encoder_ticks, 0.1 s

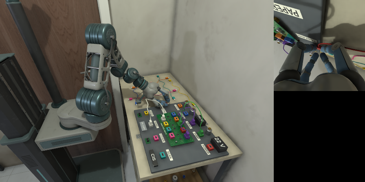R joints 34 -90 21 139 47 2 -8, 574 23 34, 73 -24 -64, 48 85 23, 20, tips 0 -23 158, 18 0 156, 0 16 155, -16 0 155. Torso joints 541. Base. Camera 295 -598 562, 14 82 -56, 98 -20 -5
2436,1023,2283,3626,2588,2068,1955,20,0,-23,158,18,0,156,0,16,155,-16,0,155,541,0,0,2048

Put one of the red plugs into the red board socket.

2436,1024,2255,3627,2585,2084,1939,5,0,-19,156,16,0,156,0,16,156,-16,0,156,541,0,0,2048
